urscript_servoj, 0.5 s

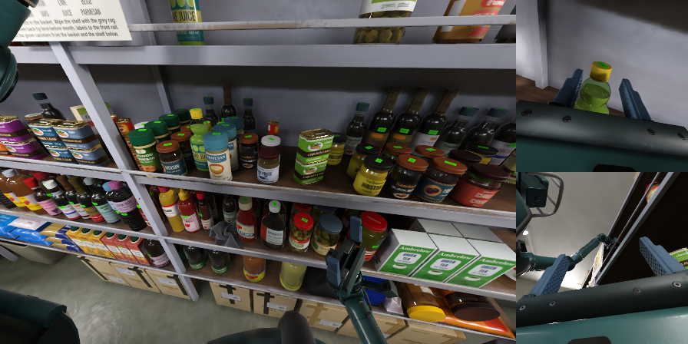R joints -1 7 -16 88 -9 89 -139, 357 -128 1115, 2 29 96, 84 -53 14, 105. L joints 126 32 -76 64 41 -65 -137, 642 294 1644, 97 24 1, 24 -97 1, 55. Torso joints 495. Base. Head 10 35. Camera 116 15 1440, 81 14 -57, 17 -98 0
servoj([-0.0117, 0.1277, -0.2727, 1.5272, -0.1530, 1.5605, -2.4318]) # right
rq_move(11) # right
servoj([2.2045, 0.5591, -1.3239, 1.1094, 0.7223, -1.1430, -2.3872]) # left
rq_move(127) # left
set_torso([0.495])
set_base([0.000, 0.000, 0.0000])
set_head([0.1752, 0.6113])

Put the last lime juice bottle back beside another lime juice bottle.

servoj([-0.0110, 0.1280, -0.2727, 1.5261, -0.1529, 1.5607, -2.4317]) # right
servoj([2.2024, 0.5267, -1.3179, 1.0178, 0.7433, -1.0974, -2.4378]) # left
